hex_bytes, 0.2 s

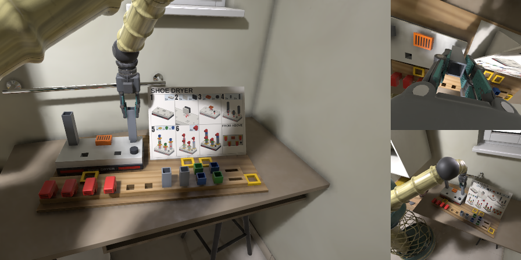R -225 422 835, 0 100 1, 98 0 18, 31. Camera 633, 3 51 86, 100 -6 0

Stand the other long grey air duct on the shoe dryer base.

7FA7FC83B800800800CA2
